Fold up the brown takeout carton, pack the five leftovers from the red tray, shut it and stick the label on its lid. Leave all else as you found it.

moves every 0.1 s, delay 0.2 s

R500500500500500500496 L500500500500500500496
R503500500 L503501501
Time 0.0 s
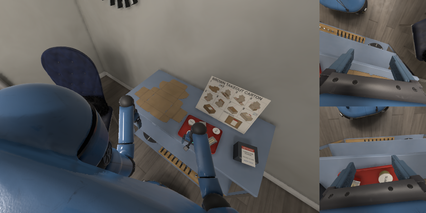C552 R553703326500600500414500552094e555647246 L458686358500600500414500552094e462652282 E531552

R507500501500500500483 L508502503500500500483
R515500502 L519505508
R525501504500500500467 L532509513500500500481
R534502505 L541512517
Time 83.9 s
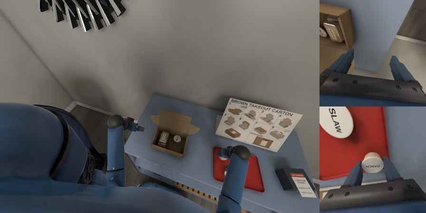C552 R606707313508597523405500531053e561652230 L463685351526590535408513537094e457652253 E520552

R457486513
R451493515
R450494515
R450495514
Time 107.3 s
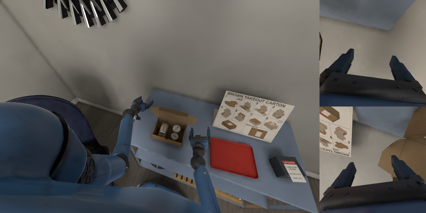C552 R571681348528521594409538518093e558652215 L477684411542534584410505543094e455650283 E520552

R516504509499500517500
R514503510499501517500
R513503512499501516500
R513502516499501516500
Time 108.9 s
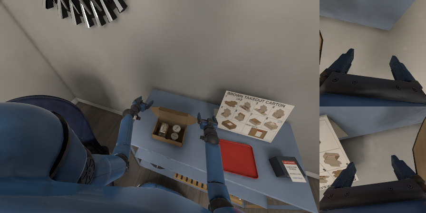C552 R584684375517533593402495519093e561651243 L478683411542534584410505543094e456650283 E520552

R492500502 L507499495
R493500496 L504499493
R493500491500500500503 L502500489
R492500489 L501501485500499499500
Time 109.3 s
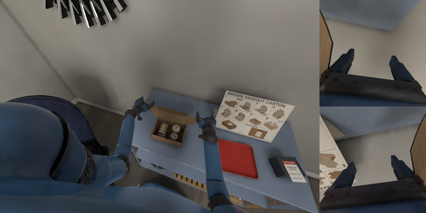C552 R582684376515533593402495518090e560651243 L480683410542534584410504544092e456650281 E520552

R490500487 L502500483
R489500487 L504500482
R488499488 L505500483
R486499489 L506500483
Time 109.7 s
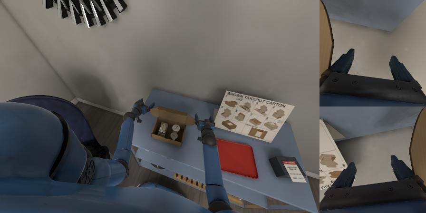C552 R578684371514533593402494517093e559652238 L481683404543534584410505544093e456652274 E520552

R485499492 L508499484
R484498496 L511498487
R483498499 L513498489
R484498501 L514499491
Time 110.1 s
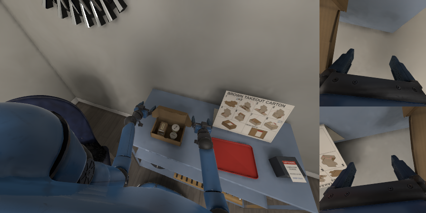C552 R572684367515533593402495518093e558652234 L484683396542534584410505543094e456652267 E520552

R484498503 L514499493
R488498503 L511499495
L506499497
R497500498 L502500496
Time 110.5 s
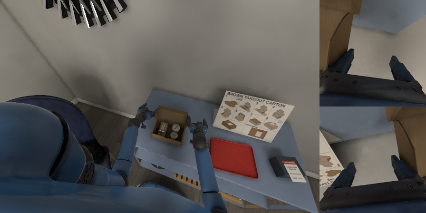C552 R565683368516533593402495518092e557652234 L489683393542534584410505543093e457653264 E520552

R496500494 L500501493
R494502490 L499502489
R493504488 L498504486
R493506486 L497506484
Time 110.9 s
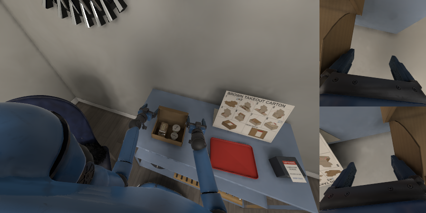C552 R564683366516533593402495519092e557652232 L489683391542533585410505543092e456653262 E520552

R493509485 L497510484
R493512486 L498512485
R493514487 L499514485
R493515487 L499516486
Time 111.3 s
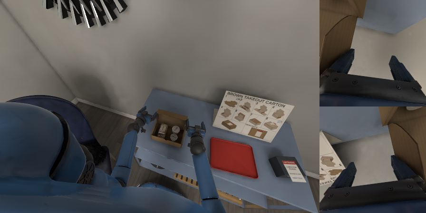C552 R562685360516532593402493519091e558653227 L487685385542532585410506542092e456653257 E520552

R492517487 L499518486
R492519489 L499519487
R493519491 L500519489
R494518493 L501519491
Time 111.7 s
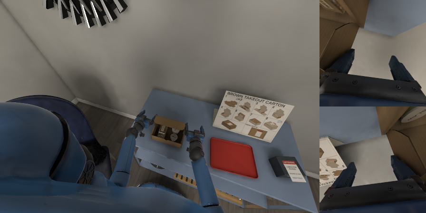C552 R561689355516532593402493519090e558653222 L485689380542532585410506542091e456652252 E520552

R494518495 L502520492
R495517496 L502519494
R496515498 L502518495
R496513499 L503515496
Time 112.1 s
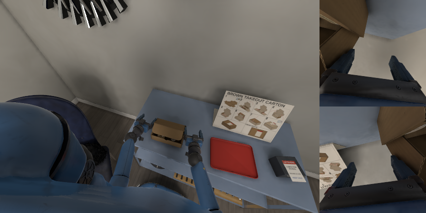C552 R559695351516532593402493519090e558653220 L484694376542532585410506542091e456652250 E520552

R496510501 L503512498
L503508499
hold
hold
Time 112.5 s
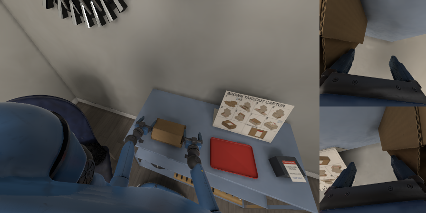C552 R559699349516532593402494519091e558653220 L484698374542532585410506543092e456652250 E520552

R508498498498500498500 L499504501
R516491493498500497497 L495504501498501502500
R510480489496500493500 L494503496493500503500
R498471485493500488490 L494500491488500505500
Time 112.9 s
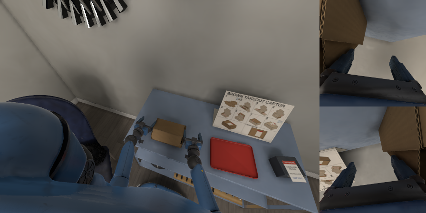C552 R561698348516533593402496518094e558652217 L483699374542534584410506543094e456652249 E520552

R490466483491499485500 L494501487485499505500
R488464483491499484489 L493503487485499505500
R487467487491498485500 L495505491490499504500
R486472492491497485500 L498507497
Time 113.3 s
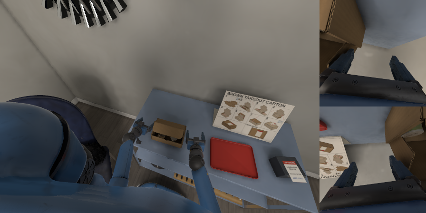C552 R559685342522540589403516517079e560652210 L480700370539551577409508542094e456652247 E520552

R486479497491495486500 L500509500499500500500
R487485500492493486500 L500509501
R488488501492491487500 L500508500
R487489501491491487496 L499511499
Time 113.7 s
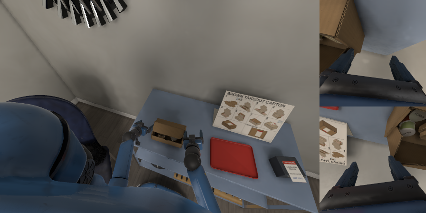C552 R553674338526546585408539507079e561652212 L480703368538556573409508541094e456652247 E520552

R487489503491491487500 L499511499
R487491504491491487495
R485491505491491488500
R485492505491491488500
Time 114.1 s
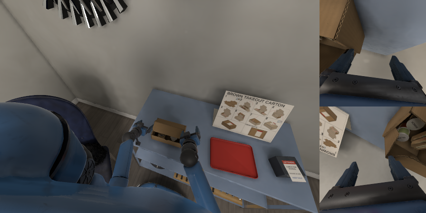C552 R547669339524552582418556488074e560653218 L480703369539555574409510540094e456652249 E520552

R485492505492491487500
R485493505492491487500
R481494506491491488500
R477494509491490488497
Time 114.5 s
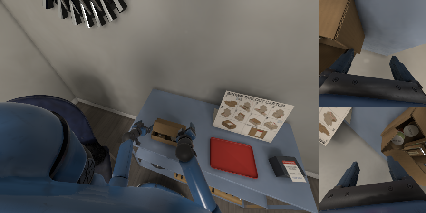C552 R541665340524558578434568469074e557653225 L480703369540555574409511540094e456652249 E520552

R474496511492489488497
R473498511492489489500
R472499511491489489500
R472499511491489489500
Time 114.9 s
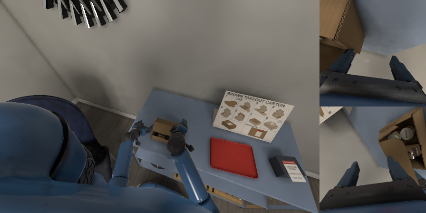C552 R529663344523564574456574449071e552652235 L480703369540555574409511540094e456652249 E520552

R476499510493490491500
R480500508494491492500
R487500506496494495500
hold
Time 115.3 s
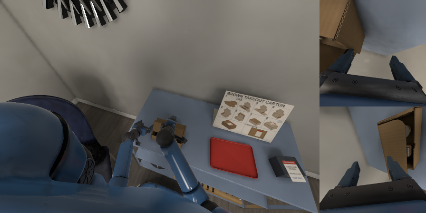C552 R519662347522568570474573437071e545650244 L480703369540555574409511540094e456652248 E520552

hold
hold
hold
hold
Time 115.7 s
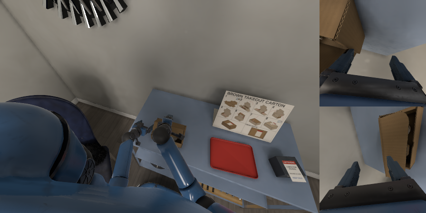C552 R517662348521569569479572434071e544650245 L480703369540555574409511540094e456652249 E520552

R500501502
R500502503
hold
hold
R501518502498500500500
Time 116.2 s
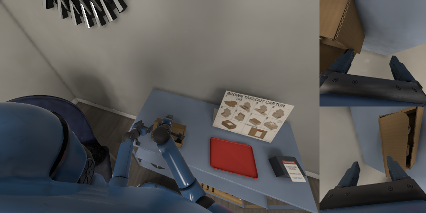C552 R517662348521569569479572434071e545649245 L480703369540555574409511540094e456652249 E520552

R501535503496500501500
R502534506495500502500
R502525507494500502495
R502523506493500502500
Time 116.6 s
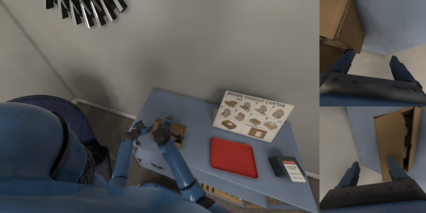C552 R517672349521572566478570432071e545650245 L480703369540555574409511540094e456652249 E520552

R501524506493500502483
R501522507493500502500
R502519508494500502473
R501520506
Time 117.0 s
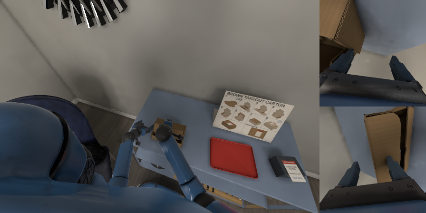C552 R518682351518579558476561425065e545649249 L480703369539554574409511540094e456652249 E520552

R500522502
R500520499500500500496
R500515499
R499514499
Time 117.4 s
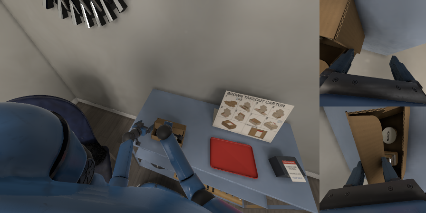C552 R518691352517581555475558423043e545649249 L480703369539554574409511540094e456652249 E520552

R499512498
R498510497
R498509495
R498509494
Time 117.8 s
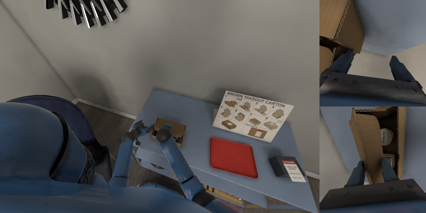C552 R518694350517581556475558423043e545649248 L480703369539554574409511540094e456652249 E520552

R497508493499500500517
R495507487
R493506480499500500526
R495508484
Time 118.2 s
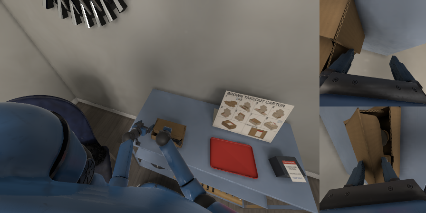C552 R516697347517581555475558423043e546650244 L480703369540555574409511540094e456652248 E520552

R497512492
R498516496
R498517497
R499517498
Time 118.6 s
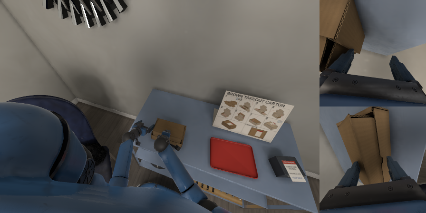C552 R515701341518581555475558423070e547651241 L480703369540555574409511540094e456652249 E520552

R499517499
R499515500
R500512501
hold
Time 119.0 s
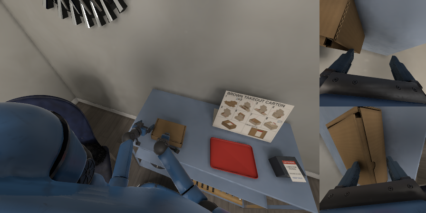C552 R514708340518581555475558423070e547651241 L480703369540555574409511540094e456652249 E520552

R500503501
hold
hold
R501487497 L498496500
R503471492500500500497 L497482500499501505483
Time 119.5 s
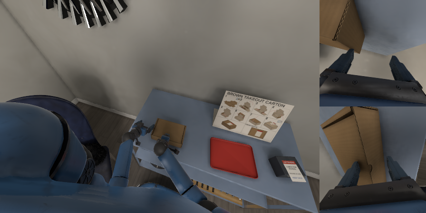C552 R514710340518581556475558423071e547651241 L480703369539555574409511540094e456652249 E520552

R506464489502499500500 L499475500500506505500
R511468486505498499495 L502477497499511504463
R516480487511497498500 L503480496499514504500
R519494490515497497495 L503483496499515504462
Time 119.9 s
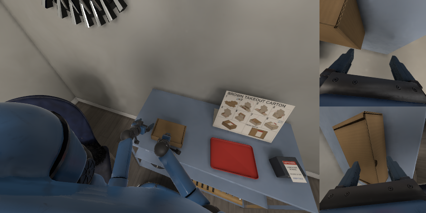C552 R516698335517580557476560424065e551652233 L479696368541558570411507546082e457652247 E520552

R521500491517496497500 L504484497499516504500
R521501490518495497496 L504484497499516504471
R522501489518496496500 L503484497499515504500
R522501489518496496495 L503484496499515504477
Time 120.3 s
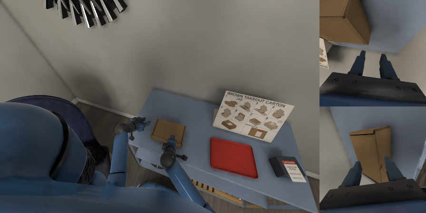C552 R526696330516562577483579440056e561652219 L481687366554562557426503567023e457652253 E520552

R521501488517496497500 L503485496498515504500
R521501488517496497496 L502487496498513503500
R521501488517496497500 L501493498499507502500
R520501488517495497496 L501498500
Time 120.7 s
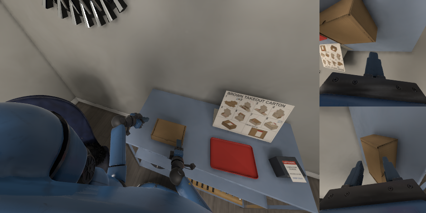C552 R536696325513539591491592462047e568650207 L482681364561567543442500582000e456653261 E520552

R518501489516496497500
R517500489514497497500
R515499490513496497497
R513500491512497498500
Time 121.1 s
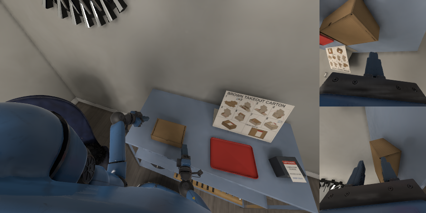C552 R543697320509518598496598482043e569649199 L482680364561567542444500583000e456653262 E520552

R508501493509498499500
R503500497
hold
hold
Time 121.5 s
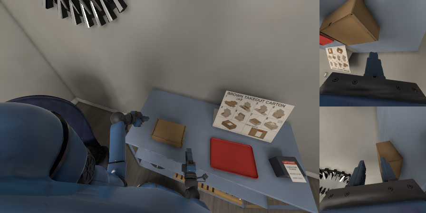C552 R548697317505504600499600496040e567648197 L482680364561567542444500583000e456653262 E520552

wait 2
R500499500
R500498499 L500501500
hold
R500500499
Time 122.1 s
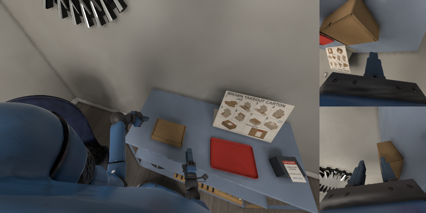C552 R548697317505503600499600497040e568648197 L482680364561567542444500583000e456653261 E520552

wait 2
B500499500
B500496500
B500491500
B500485500
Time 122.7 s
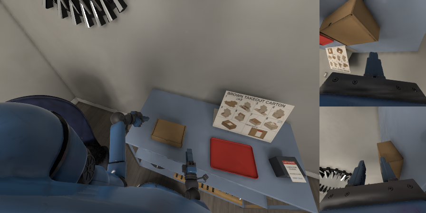C552 R548697316505503600499600497040e568648197 L482680364561567542444500583000e457653261 E520552

B500480500
B500476500
B500471500
B500467500
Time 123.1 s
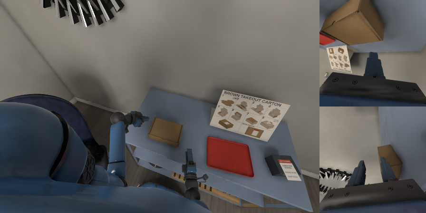C552 R548697317505503600499600497040e568648197 L482680364561567542444500583000e456653261 E520552

B500463500
B499459500
B499454500
B500451499
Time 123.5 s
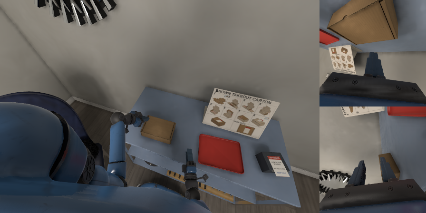C552 R548697316505503600499600497040e566648198 L482680364561567542444500583000e455653262 E520552

B500448499
B500446500
B500444500
B500442500
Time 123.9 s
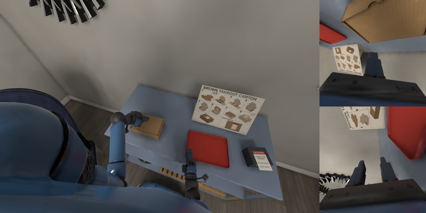C552 R548697317505503600499600497040e568648197 L482680364561567542444500583000e456653261 E520552

B500440500
B500439500
B499439500
B499439500
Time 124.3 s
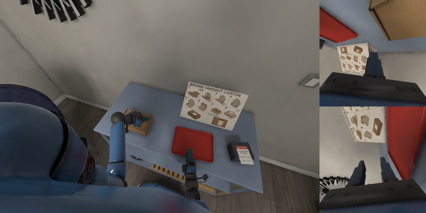C552 R548697317505503600499600497040e568648197 L482680364561567542444500583000e457653261 E520552

B500439499
B500440499
B500441500
B500442500
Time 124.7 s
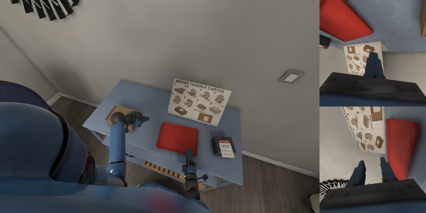C552 R548697317505503600499600497040e568648197 L482680364561567542444500583000e456653262 E520552

B500444500
B500447500
B500450500
B500453500
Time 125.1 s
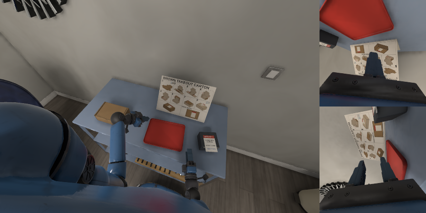C552 R548697317505503600499600497040e567648197 L482680364561567542444500583000e456653262 E520552

B500456500
B500460500
B499464500
B499468499
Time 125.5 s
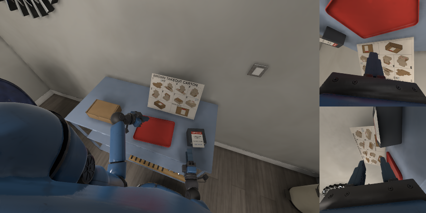C552 R548697317505503600499600497040e567648197 L482680364561567542444500583000e456653262 E520552

B500473499
B500478500
B500482500
B500487500
